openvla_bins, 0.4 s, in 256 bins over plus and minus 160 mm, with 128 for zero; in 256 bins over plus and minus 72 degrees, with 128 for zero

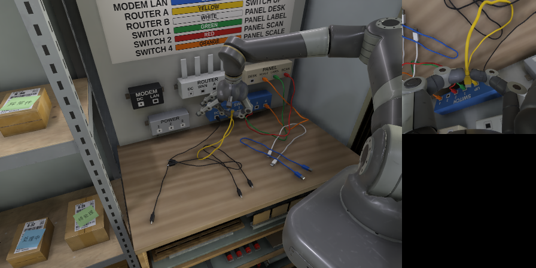R 122 -75 992, 5 66 75, -96 -16 21, 7, tips 0 -19 157, 30 126 156, 0 11 161, -30 126 155. Base. Camera 711, -4 -81 -59

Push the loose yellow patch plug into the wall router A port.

115 87 136 129 88 98 0 128 128 128 128 128 128 128 128 128 128 128 128 128 128 128
